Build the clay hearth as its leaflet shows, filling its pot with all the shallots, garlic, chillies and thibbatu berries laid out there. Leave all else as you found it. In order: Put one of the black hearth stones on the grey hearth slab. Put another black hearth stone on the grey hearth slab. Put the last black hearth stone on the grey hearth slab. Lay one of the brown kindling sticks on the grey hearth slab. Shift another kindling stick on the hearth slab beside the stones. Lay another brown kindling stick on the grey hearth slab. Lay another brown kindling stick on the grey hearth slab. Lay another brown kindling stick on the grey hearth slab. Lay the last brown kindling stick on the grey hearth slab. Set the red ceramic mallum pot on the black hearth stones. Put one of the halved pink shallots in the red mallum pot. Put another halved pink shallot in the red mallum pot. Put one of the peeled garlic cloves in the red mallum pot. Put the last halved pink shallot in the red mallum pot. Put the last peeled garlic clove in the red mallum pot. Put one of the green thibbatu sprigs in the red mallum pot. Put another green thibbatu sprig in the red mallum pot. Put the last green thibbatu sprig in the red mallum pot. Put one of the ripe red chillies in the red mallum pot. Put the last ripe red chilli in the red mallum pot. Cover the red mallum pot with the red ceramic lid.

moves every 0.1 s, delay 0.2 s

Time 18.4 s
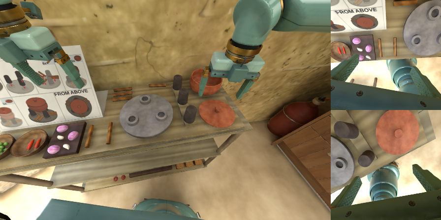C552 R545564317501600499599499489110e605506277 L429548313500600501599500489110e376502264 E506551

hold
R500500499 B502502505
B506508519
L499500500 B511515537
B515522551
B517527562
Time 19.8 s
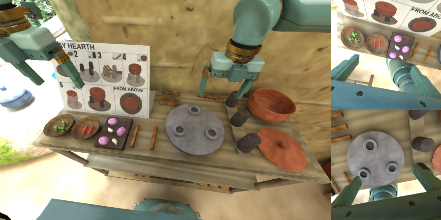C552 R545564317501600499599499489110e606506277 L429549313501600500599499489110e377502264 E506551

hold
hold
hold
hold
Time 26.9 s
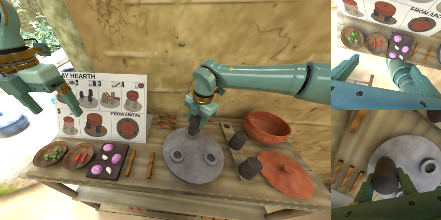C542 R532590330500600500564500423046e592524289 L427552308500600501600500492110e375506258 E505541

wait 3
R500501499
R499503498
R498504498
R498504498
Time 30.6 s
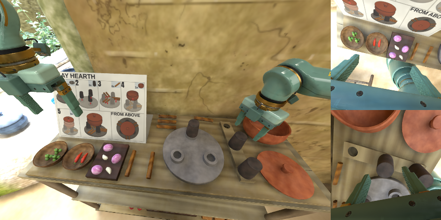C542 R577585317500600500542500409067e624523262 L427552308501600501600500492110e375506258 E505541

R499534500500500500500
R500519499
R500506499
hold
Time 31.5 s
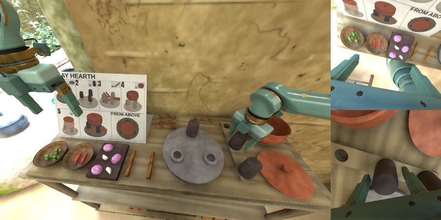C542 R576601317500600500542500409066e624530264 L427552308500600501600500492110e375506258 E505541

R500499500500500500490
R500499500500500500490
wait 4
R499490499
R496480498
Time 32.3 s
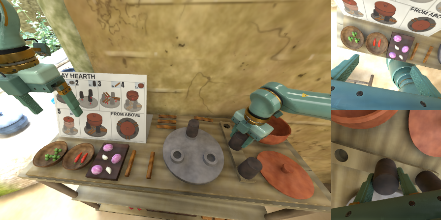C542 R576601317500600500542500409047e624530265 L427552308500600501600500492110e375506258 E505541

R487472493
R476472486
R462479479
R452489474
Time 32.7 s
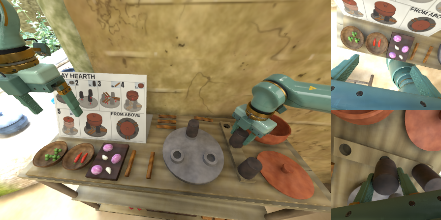C542 R572593315500600500542500409047e623528264 L427552308500600501600500492110e375506258 E505541

R449496473
R452498474
R462500479
R474501485
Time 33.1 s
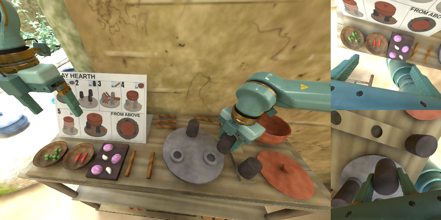C542 R554589305501600500542500409047e618525270 L427552308500600500600500492110e375506258 E505541

R487501493
R496500497
R500499499500500501500
hold
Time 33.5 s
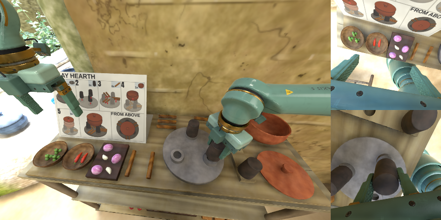C542 R544590300501600500542500409047e612525276 L427552308500600501600500492110e375506258 E505541

R500499500
R500501500
R500504500
R500505501
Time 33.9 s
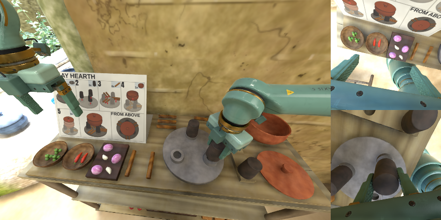C542 R544590300500600500542500409047e613525276 L427552308500600501600500492110e375506258 E505541

R500505501
R500504500
R500504500
R500505499
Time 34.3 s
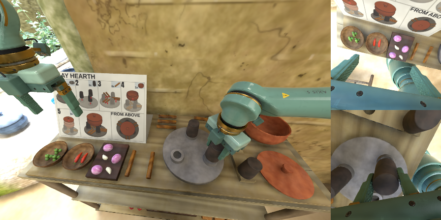C542 R544593301500600500542500409047e612526276 L427552308500600501600500492110e375506258 E505541

R500505499
R500505499
R500504500
R500505500500500500515
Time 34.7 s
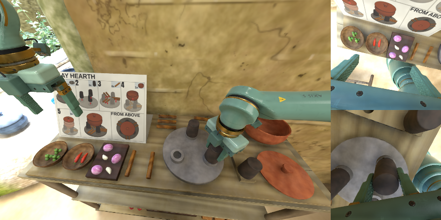C542 R544595300500600500542500409047e612528277 L427552308500600501600500492110e375506258 E505541

hold
R500501499
hold
hold
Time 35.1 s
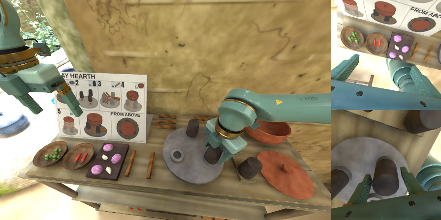C542 R544597301500600500542500409062e612529277 L427552308500600501600500492110e375506258 E505541

hold
R500489499
R501477499
R505466498500502500500
R513464495500503500506
R528476489500507500500
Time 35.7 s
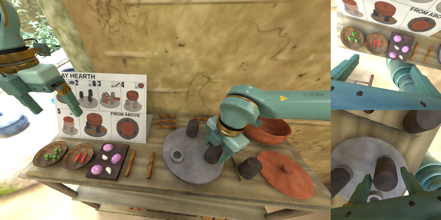C542 R544594300500600500542500409062e612527276 L427552308500600500600500492110e375506258 E505541

R543492483500511500500
R552503479499513500500e536504453
R553507479499513500500e535508448
R542507483500511499500
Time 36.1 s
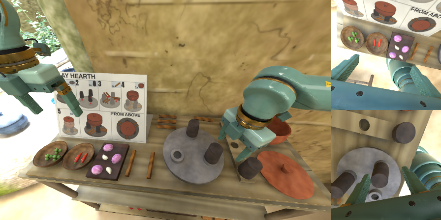C542 R555583297500600500533501406068e622523266 L427552308501600501600499492110e375506258 E505541

R529505488500508499500
R515502494
R506501498
hold
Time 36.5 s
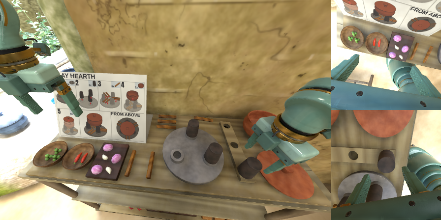C542 R573585290499600500518501402068e632526248 L427552308501600501600499492110e375506258 E505541

hold
hold
hold
R499517500
R498533501
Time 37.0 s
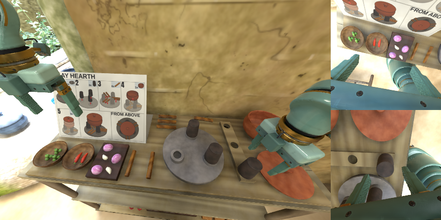C542 R574585289500600500517500401068e633527246 L427552308500600501600500492110e375506258 E505541

R499539500
R500533500
R500520499
hold
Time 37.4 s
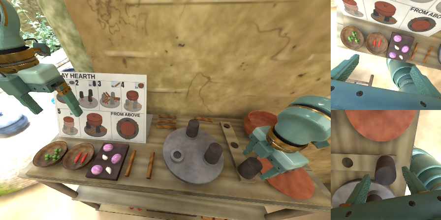C542 R574594290500600500517500401068e633531249 L427552308500600501600500492110e375506258 E505541

hold
hold
R500500500500500500460
R500500500500500500460
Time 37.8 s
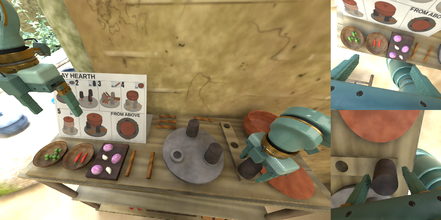C542 R574601290500600500517500401068e633533249 L427552308500600501600500492110e375506258 E505541

R500499499500500500460
R500499499500500500490
R500499499500500500490
R500499499500500500490
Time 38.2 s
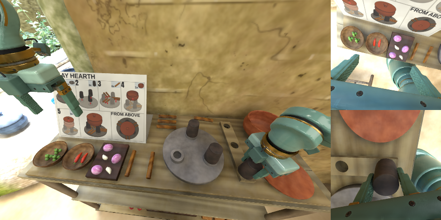C542 R574601290500600500517500401047e633533249 L427552308500600501600500492110e375506258 E505541

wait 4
R499489500
R497478500
R488464502
R478455505
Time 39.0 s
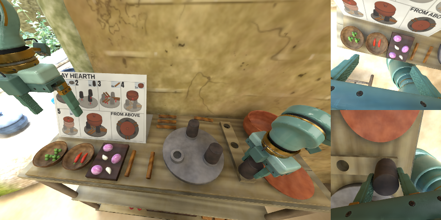C542 R574599290500600500517500401047e633532249 L427552308500600500600500492110e375506258 E505541

R467452508
R458455509e474471536
R452461510e468472538
R449467511e462475539
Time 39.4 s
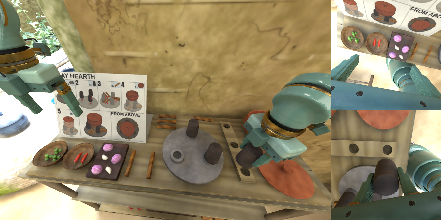C542 R566583291500600500517500401047e629525255 L427552308500600501600500492110e375506258 E505541

R445484512
R442501512
R443518512500501501500
R447528512
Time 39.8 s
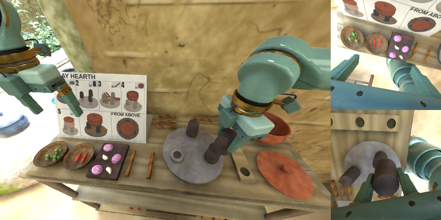C542 R542572297501600500517500401047e613515272 L427552308500600501600500492110e375506258 E505541

R451533510
R456532509
R466527507
R477520505
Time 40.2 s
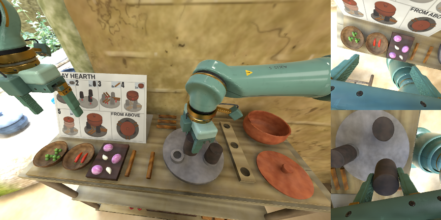C542 R520583301501600499516499401047e594520287 L427552308500600501600500492110e375506258 E505541

R489510502
hold
R500500500
hold
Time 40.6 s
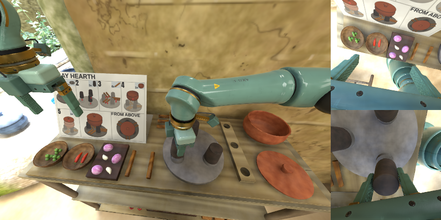C542 R512590303500600500516500401047e583525292 L427552308500600501600500492110e375506258 E505541

hold
hold
R501500499
R501502500
R501504501
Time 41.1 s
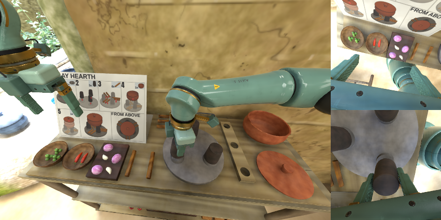C542 R512590303500600500516500401047e583525292 L427553308500600501600500492110e375506258 E505541

R501505501
R501505500
R501504499
R500504499
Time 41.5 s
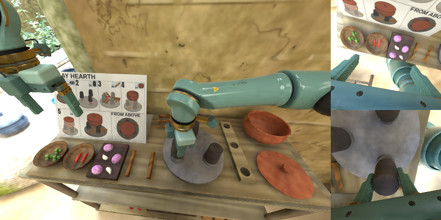C542 R512593304500600500516500401047e584526293 L427553308501600501600500492110e375506258 E505541

R500505499
R500505500
R500504500
R500504499
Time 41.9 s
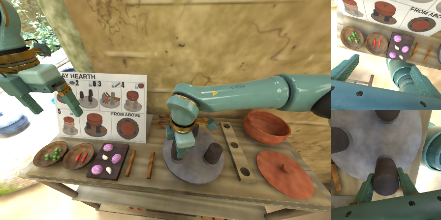C542 R513595303500600500516500401047e584528293 L427553308501600501600500492110e375506258 E505541

R500504499500500500515
hold
hold
hold
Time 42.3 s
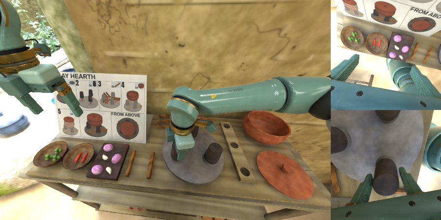C542 R513597304500600500516500401062e584529293 L427552308500600501600500492110e375506258 E505541

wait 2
R500489499 L507507499500500500460e501505506
R501478499 L515517499500500500460e502508512
R505466499500502500500 L525529498500500500460e505511520
R512460498500505500500 L534537497500500500460e509510526
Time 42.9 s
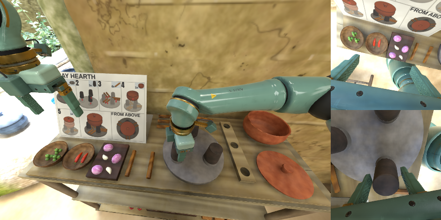C542 R512595303500600500516500401062e584528293 L428553308501600500600500492095e375507259 E505541

R529469496500512500500 L539544496500501500461
R546484494500519500500 L542547497
R558495492500524500500 L543548497
R562500491499526500500 L542546497
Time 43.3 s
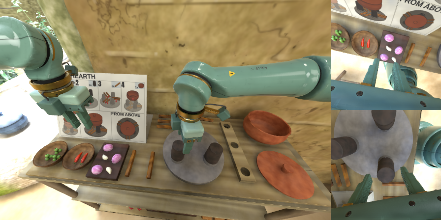C542 R516582303500600500511500401062e590520289 L438566307500600500600500492029e379510269 E505541

R564502490499528499500 L541546497
R564502490499528499500 L538542497
R564502491500527499500 L530533497
R563502490500527499500 L521523498
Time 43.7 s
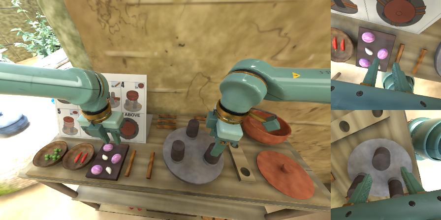C542 R543580299499600500472500404062e612522276 L458588306499600499600501491029e392514285 E505541

R561502490500526499500 L511512499
R557503491499524500500
R546502493499520499500
R532502495499514499500
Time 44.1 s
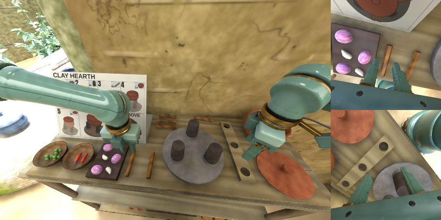C542 R568581296500600501438500421062e629526255 L467599306500600500600500491029e400518293 E505541

R517501498500507499500
hold
hold
hold
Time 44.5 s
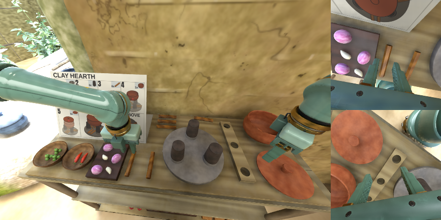C542 R583582294499600500423499436062e635529242 L467599306500600500600500491029e400518293 E505541

hold
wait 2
L499499499
hold
hold
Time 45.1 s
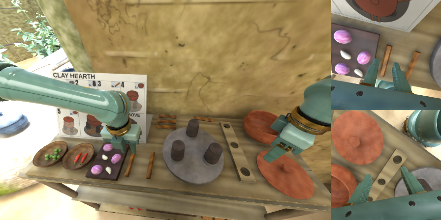C542 R583582294500600500423500436062e635529243 L467599306500600500600500491029e400518293 E505541

hold
L502514501
L504529501
L503534500
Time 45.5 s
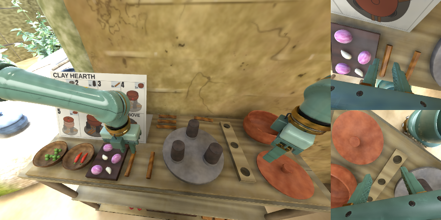C542 R583582294500600500423500436062e635529243 L467599306500600500600500491029e400518293 E505541

L501529500
L499517499
hold
L500500499
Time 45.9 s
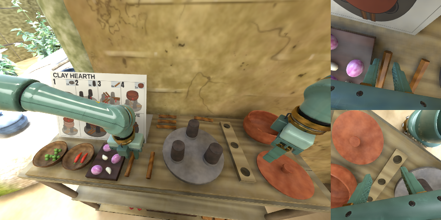C542 R583582294500600500423500436062e635529243 L468612306500600500600500491029e403526296 E505541

hold
L500500500500500500481
hold
hold
L500499499
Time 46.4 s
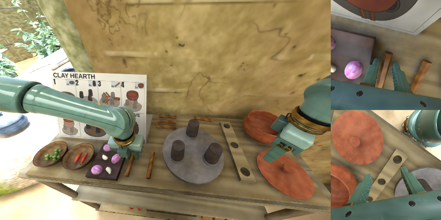C542 R583582294500600500423500436062e635529243 L468613306500600500600500491029e403527297 E505541

hold
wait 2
L504490502500497500500
L511480506500493500500
L522469512500485501500
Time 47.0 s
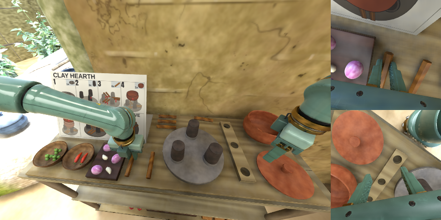C542 R583582294500600500423500436062e635529243 L468612306500600500600500492016e403527297 E505541

L532463517500478501500
L539459521501473500500
L543458523501471500500
L544460524500469500500
